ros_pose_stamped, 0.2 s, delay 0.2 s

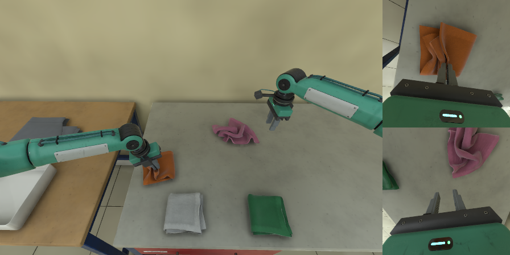R 652 -342 967, 0 -1 -100, 100 1 0, 34. L 518 148 853, 6 -25 -97, 24 -94 26, 4. Base. Head 0 46. Camera 137 -1 1482, 69 0 -72, 0 -100 0
right_pose: {position: {x: 0.6523, y: -0.3420, z: 0.9668}, orientation: {x: 0.702, y: 0.712, z: -0.004, w: 0.001}}
right_gripper: {position: 0.0335}
left_pose: {position: {x: 0.5183, y: 0.1483, z: 0.8532}, orientation: {x: 0.984, y: 0.124, z: 0.012, w: 0.130}}
left_gripper: {position: 0.0037}
base: {forward: 0.0000, left: 0.0000, turn_left: 0.000}
head: {pan: -0.002, tilt: 0.799}

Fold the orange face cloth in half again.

right_pose: {position: {x: 0.6523, y: -0.3419, z: 0.9669}, orientation: {x: 0.702, y: 0.712, z: -0.004, w: 0.001}}
left_pose: {position: {x: 0.5186, y: 0.1461, z: 0.8581}, orientation: {x: 0.985, y: 0.124, z: 0.013, w: 0.121}}
left_gripper: {position: 0.0000}
base: {forward: 0.0001, left: -0.0002, turn_left: 0.000}
